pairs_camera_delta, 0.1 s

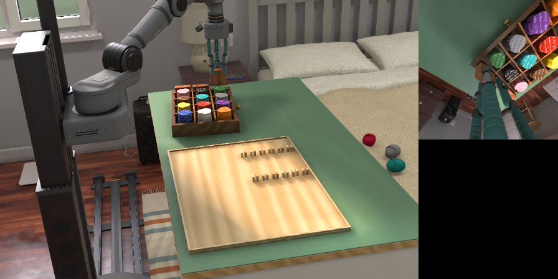R 36 -281 2232, 5 90 44, 6 44 -90, 37. Base. Camera 861, -5 -90 -44

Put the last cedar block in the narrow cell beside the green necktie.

position x=+1 y=+3 z=+3 rotation rx=-0.5 ry=+0.0 rz=+0.1 grip=-6 | base forward=+0 left=+0 turn_left=+0.0
